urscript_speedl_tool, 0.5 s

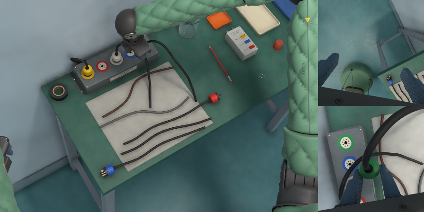R 42 1281 832, 17 97 16, 58 3 -81, 30. L -305 1106 342, 0 100 0, 22 0 98, 110. Camera 1424, 8 89 44, 100 -9 0

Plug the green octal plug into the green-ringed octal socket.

speedl(in_tool([0.081, -0.107, 0.077, -0.14, 0.47, 0.18]), a=5) # right
rq_move(254) # right
speedl(in_tool([0.000, 0.000, 0.000, 0.00, 0.00, 0.00]), a=5) # left
rq_move(0) # left
